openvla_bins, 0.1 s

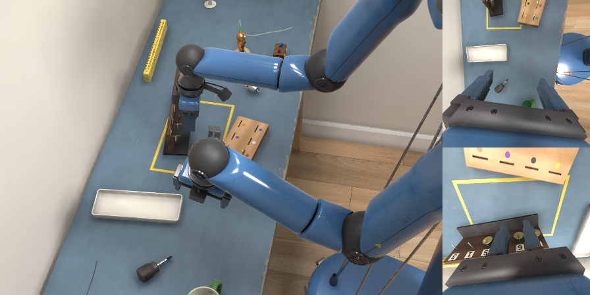R -80 -70 1739, -5 61 79, -7 79 -61, 31. L -40 95 1415, -8 34 94, 93 36 -5, 94. Base. Camera 1401, -6 -61 -79

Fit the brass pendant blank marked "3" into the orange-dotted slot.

125 129 130 128 128 128 84 128 128 128 128 128 128 255 128 128 128
